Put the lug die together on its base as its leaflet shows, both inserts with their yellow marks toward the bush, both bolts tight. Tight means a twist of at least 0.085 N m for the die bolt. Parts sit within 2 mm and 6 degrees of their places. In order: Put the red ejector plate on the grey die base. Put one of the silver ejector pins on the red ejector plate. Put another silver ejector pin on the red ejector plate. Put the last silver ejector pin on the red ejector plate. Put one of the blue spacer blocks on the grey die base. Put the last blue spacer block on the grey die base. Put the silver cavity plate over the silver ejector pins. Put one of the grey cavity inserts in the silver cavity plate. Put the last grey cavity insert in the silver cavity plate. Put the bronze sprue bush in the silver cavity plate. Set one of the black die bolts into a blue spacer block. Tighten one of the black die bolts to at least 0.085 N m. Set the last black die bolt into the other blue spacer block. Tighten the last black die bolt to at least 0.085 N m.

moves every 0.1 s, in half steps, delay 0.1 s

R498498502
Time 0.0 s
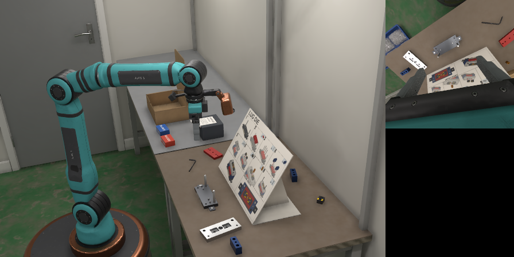C527 R496706641500600500502500600110

E500510
E499535
E498569
E497600
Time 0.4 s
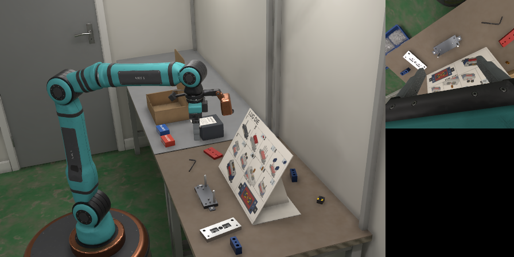C527 R496706641500600500502500600110

E497617
E497616
E498596
E499562
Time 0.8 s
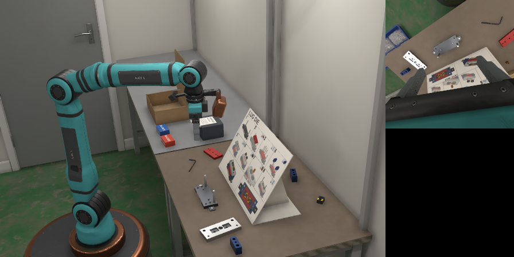C527 R496706641500600500502500600110

hold
hold
hold
hold
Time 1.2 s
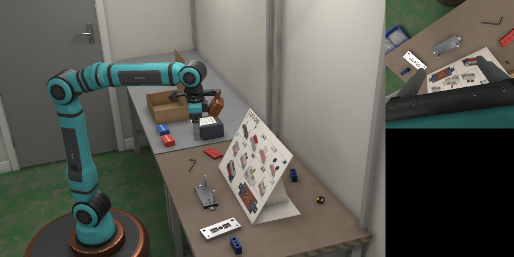C527 R496706641500600500502500600110

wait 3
B504497500
B511491500
B520484500
B528478500
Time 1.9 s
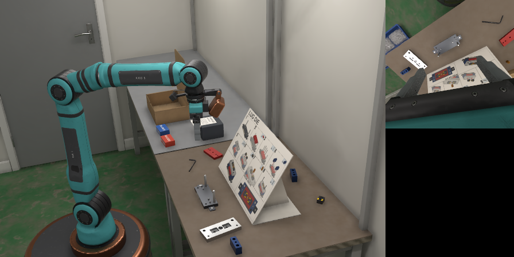C527 R497705640500600500502500600110

B535472500
B541467500
B546463501
B550460501
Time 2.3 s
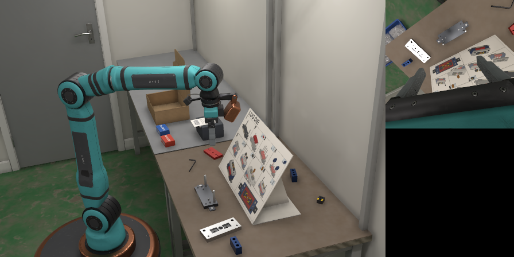C527 R512706628500600500502500600110

B552458500
B552458500
B551459500
B549460500
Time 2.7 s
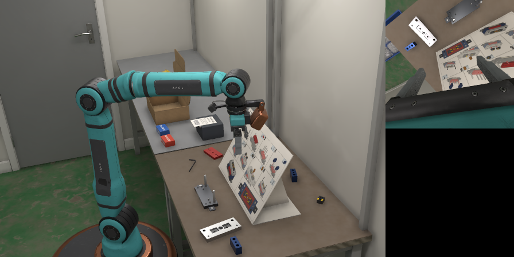C527 R534706610500600500502500600110

B546463500
B541467501
B535472501
R496496502 B527478500
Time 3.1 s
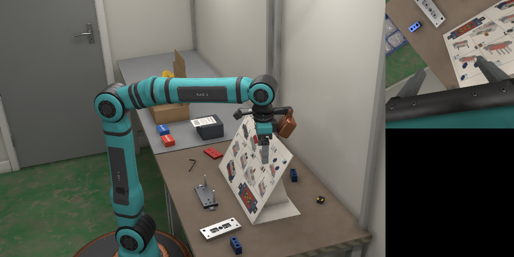C527 R553706593500600500502500600110

B519485500
B511492500
hold
hold
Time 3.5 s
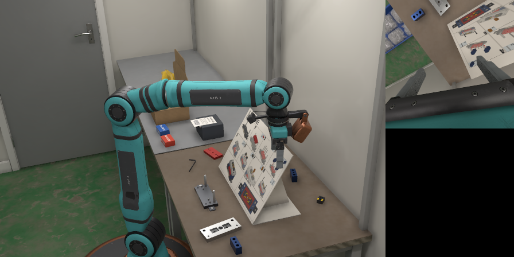C527 R562706586500600500502500600110

hold
hold
R502492518496510498460
R507484538494522494460
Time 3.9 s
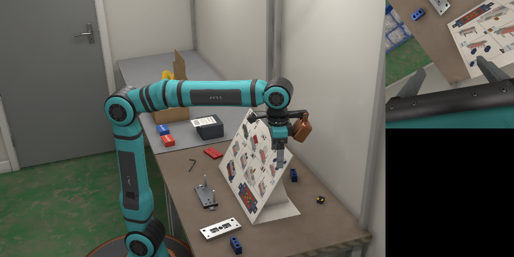C527 R562706586500600500502500600110

R512478568486540490460
R518476593481554487460
R520478614476564487471
R522484624473572489500
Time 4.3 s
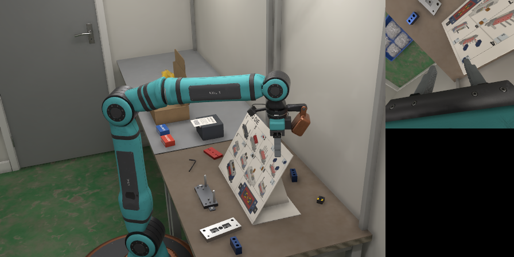C527 R564703595503600493521506598048

R519496628472574490500
R516508631471578493500
R511518630470578496500
R507522630470578500500
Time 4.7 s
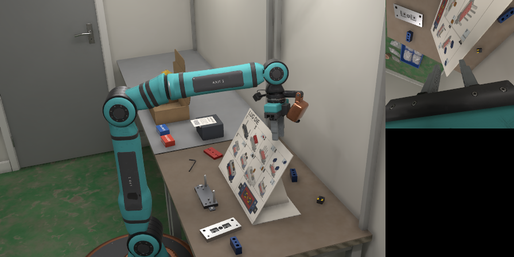C527 R568702616502597476559518579040

R504520626472576502500
R502516621475572505500
R499512597480558506500
R499510571486542506500
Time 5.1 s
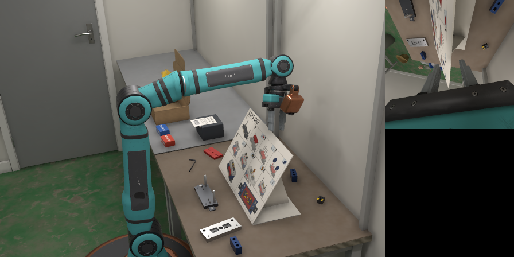C527 R569705637488592462586529542040

R498506540492526503500
hold
hold
hold
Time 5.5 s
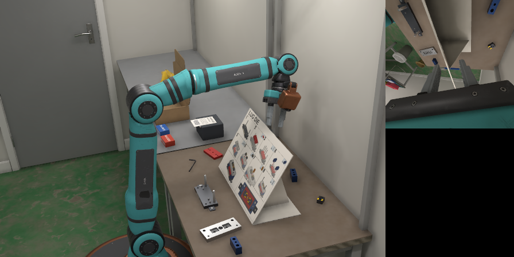C527 R569707647479589459592533523040

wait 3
R497498497
R497496495
hold
hold
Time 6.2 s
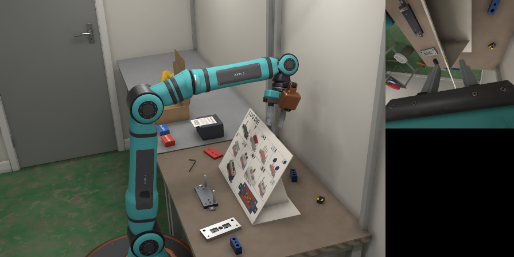C527 R569707646478589459592533522040

hold
hold
R494504499500500502500
R488510497500500506500
R484518496500500508500
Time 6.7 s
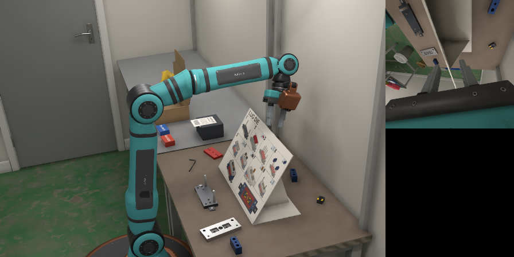C527 R569707646478589459592533522040

R479526493500500510500
R469542490496500516500
R459558490495500519500
R455564489495500521500
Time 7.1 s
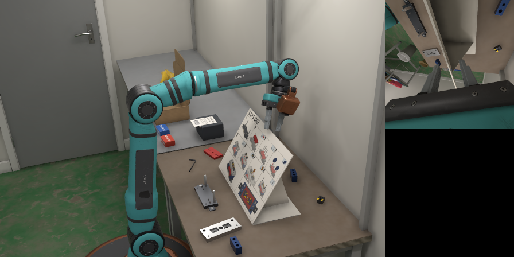C527 R566711645473587458589539522040

R455562489495500519500
R465546491497500514500
R477530494
R488516497
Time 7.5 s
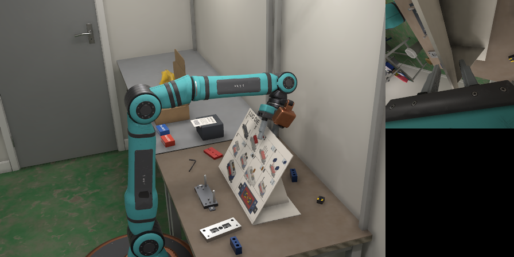C527 R559722644463582456585549521040

R494506499
hold
hold
hold
R498498500500500500460
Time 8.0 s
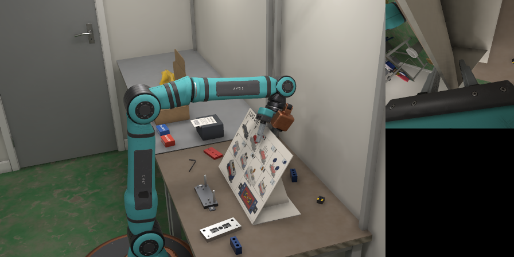C527 R558724643462581456584550521040

hold
hold
hold
hold
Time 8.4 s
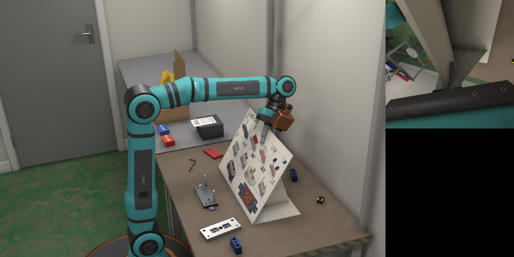C527 R558724644462581456584550521003

hold
R495494497
R491488494500498500500
R480484489
R469484484500496500500
R458490477500494500500
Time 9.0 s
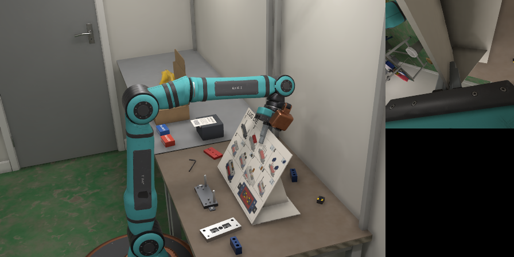C527 R557723643463582455584550522003

R455494476499494502500
R460500479499494502500
R473506486
R484508491
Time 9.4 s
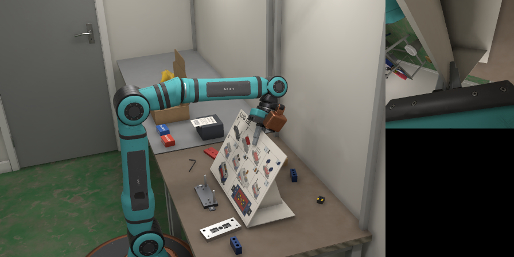C527 R550722639464581454583550524003

hold
hold
hold
hold
hold
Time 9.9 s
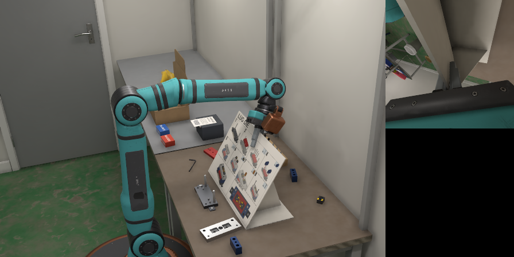C527 R549724638465581454583550525003

hold
R498498499500500500540
R498498499500500500540
R498498499500500500540
R498498499500500500523
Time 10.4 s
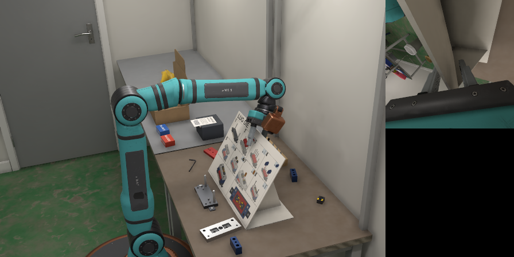C527 R549724638465581454583550525043

hold
hold
R502492501
R510478503
R523456507502500494500
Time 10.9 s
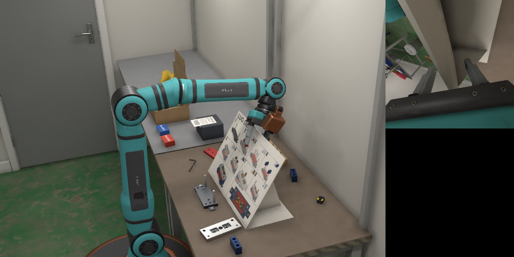C527 R549724638465581454583550525063

R540430512505500485500
R548418515506500479500
R547420512507500477500
R529436515508500481500
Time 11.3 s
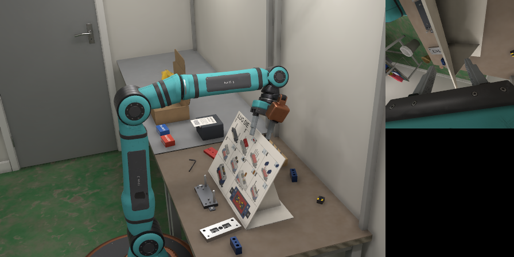C527 R554714640470584455586544526063

R502450521508498488500
R468456536509496492500
R439458556511494493500
R415460574513492492500
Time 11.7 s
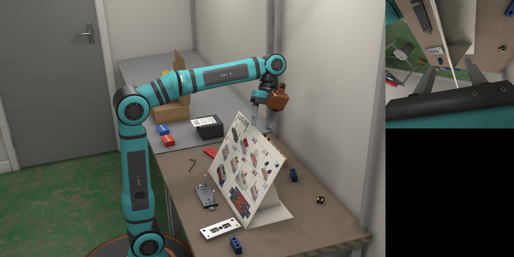C527 R556704645478589459589535529063

R399470587515492492500
R393490592517492493500
R395514593519492494500
R399536593520492493500
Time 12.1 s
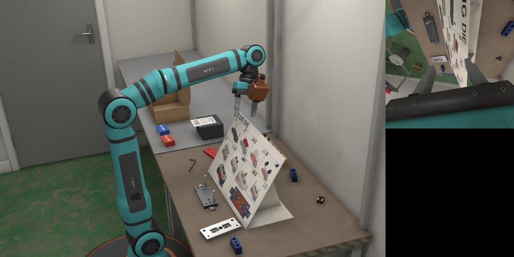C527 R540700659484593466589528536063

R404554595520492493500
R412566597518492493500
R420572602519492493500
R430572609520494494500
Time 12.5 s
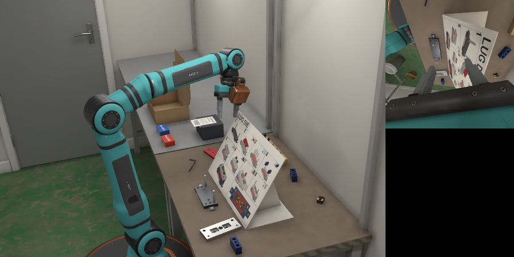C527 R525709675490596474588521543063

R441570618521494495500
R451570621521494495500
R460572623519494494500
R467582619519494494500
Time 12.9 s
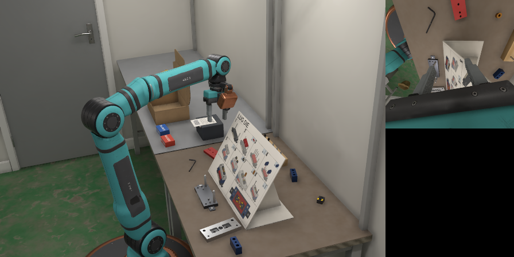C527 R516720692494598483587514547063

R475594610520494493500
R481610593522494494500
R486622575520494493500
R489632557516496496500
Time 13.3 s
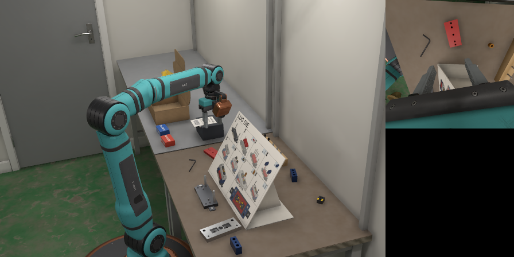C527 R512737712498600494585504552063

R495638539
R496632526
R496618514
R497588505
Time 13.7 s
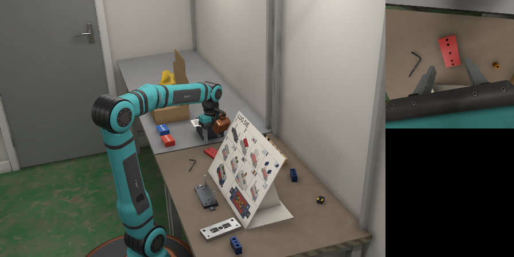C527 R511759719499600499585501553063

R497558501
R498530499
R498514499
hold
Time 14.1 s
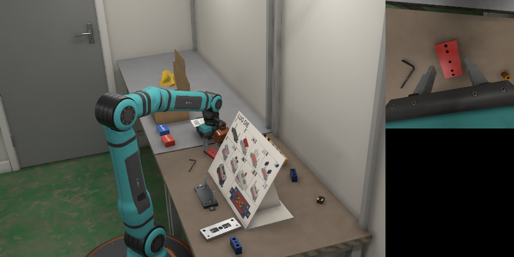C527 R511769719500600500585501553063

hold
hold
R498510499
R498524499
R498534499
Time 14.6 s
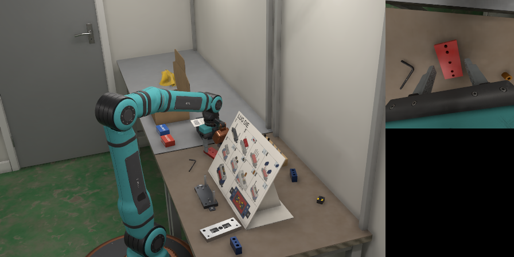C527 R511770719500600500585500553063

R498532499
R498522499
R498510499
hold
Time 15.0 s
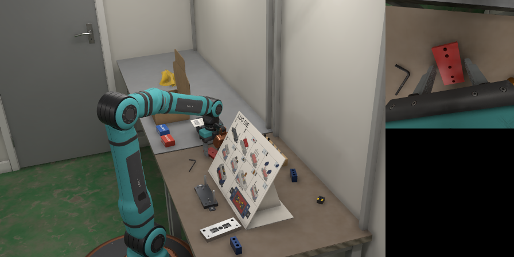C527 R511776719500600500585501553063

hold
hold
R498498499501500498460
R498498499501500498460
R498498499500500500460
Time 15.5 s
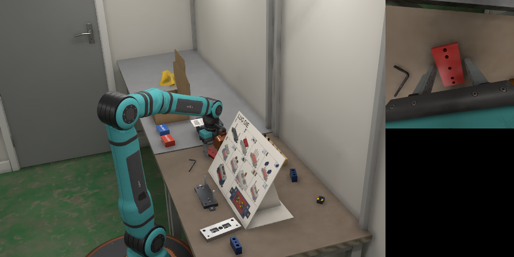C527 R511776719500600500585500553061

R498498499500500500490
R497492498500500500490
R495482497500500500490
R485468490500502500500
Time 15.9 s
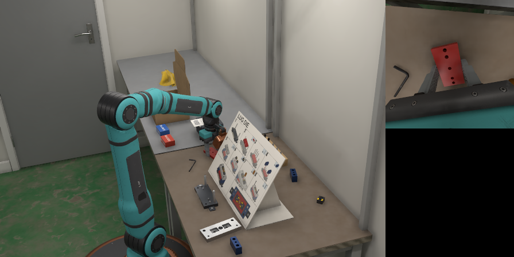C527 R511776719500600500585500553048

R469456478500504500500
R451442462501506498500
R434432443500508500500
R430428425500510500500
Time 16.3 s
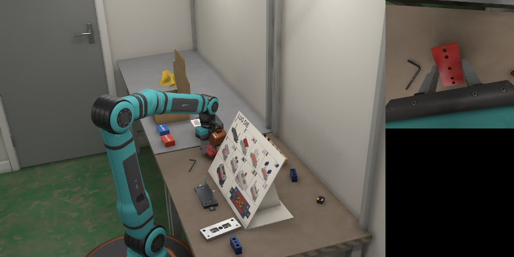C527 R505769716500600500586500551048

R435432409500512500500
R453442393500512500500
R474454381500512500500
R492466372499512502500
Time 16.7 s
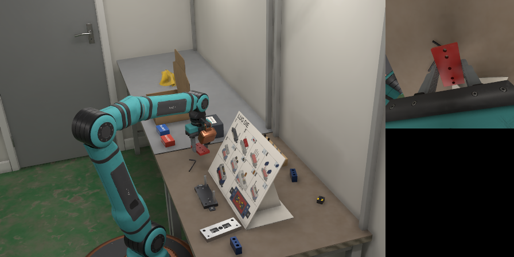C527 R496759701500600500589499545048

R507476369499512502500
R515484367498512499500
R520490366498512499500
R519494366498512499500
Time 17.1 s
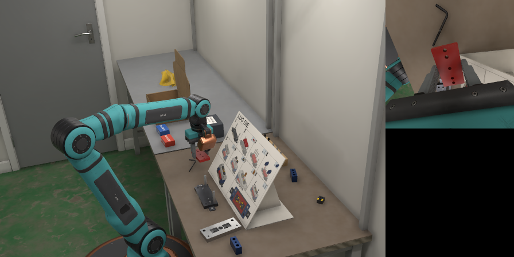C527 R497756679500600501592500539048

R516494368498512499500
R511496371498512499500
R507498374496512499500
R505500381496510499500
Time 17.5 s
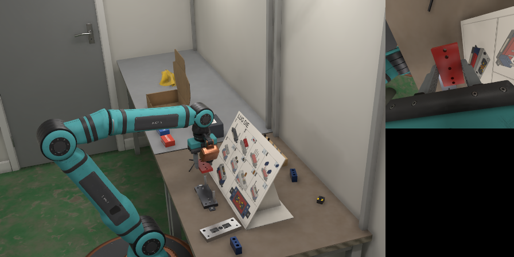C527 R500755657499600501594500533048

R503504387496510499500
R500508397498508499500
R498516424498508499500
R498526451
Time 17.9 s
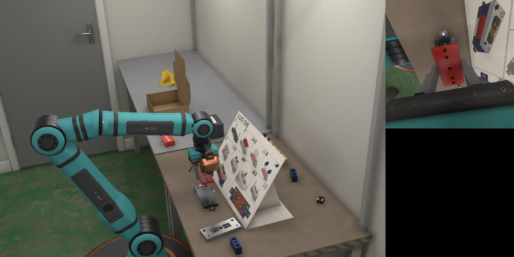C527 R500756639500600501596500528048

R501544475
R501558488
R501554496
R501542498
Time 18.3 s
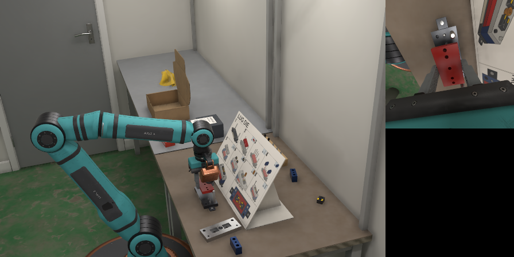C527 R500764635500600500597500526048

R498522499
hold
hold
hold
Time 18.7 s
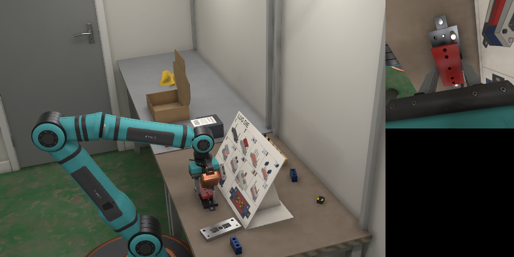C527 R500769635500600500597500526048

hold
hold
hold
R501496502
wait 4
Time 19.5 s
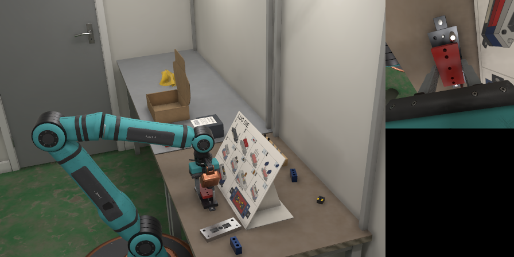C527 R500769635500600500597500526048

R499500502
R499502502
R499506502
R500508500
R500508500
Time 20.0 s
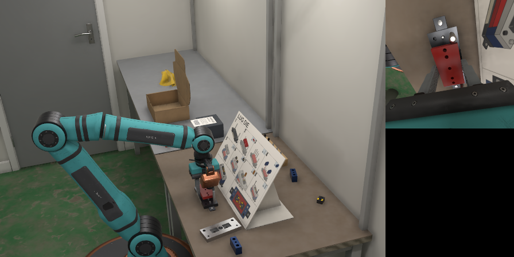C527 R500770635500600500597500526048

R500510500
R500510500
R500510500
R498508499
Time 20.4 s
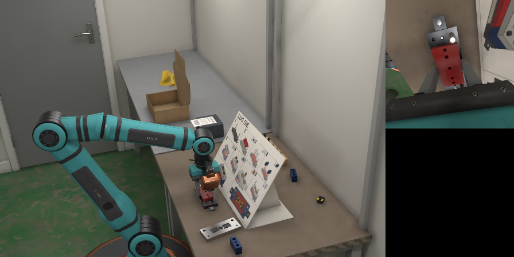C527 R500772635500600500597500526048

hold
hold
R500496500
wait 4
R498498499500500500510
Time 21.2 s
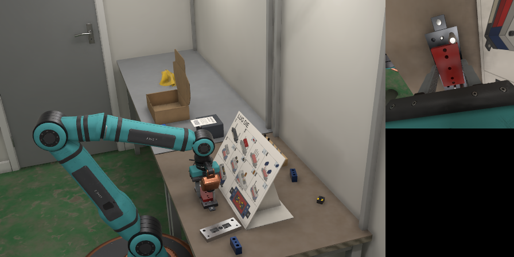C527 R500773635500600500597500526048

R498498499500500500508
hold
hold
R499494502
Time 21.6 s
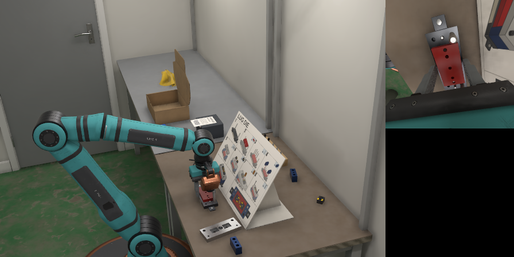C527 R500773635500600500597500526056

R499478502
R503452503500502500500
R511420507
R523394515500504500500
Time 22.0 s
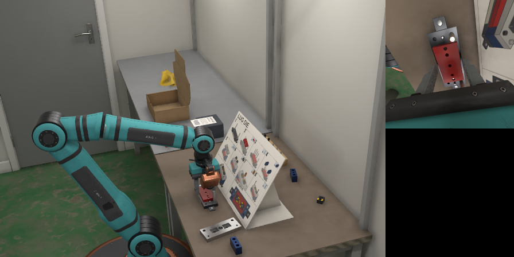C527 R500770635500600500597500526056

R538382527500506500500
R553380536500506500500
R565384545500506500500
R572388550500506500500
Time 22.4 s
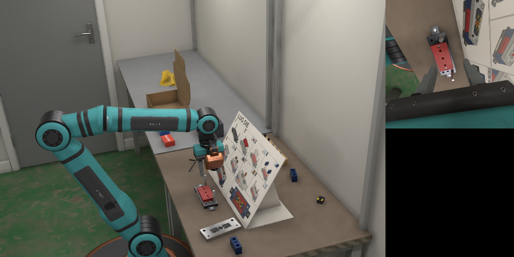C527 R507749640500600500597500523056

R576390554500506500500
R574390555502506500500
R570386554502506500500
R567382550502506500500
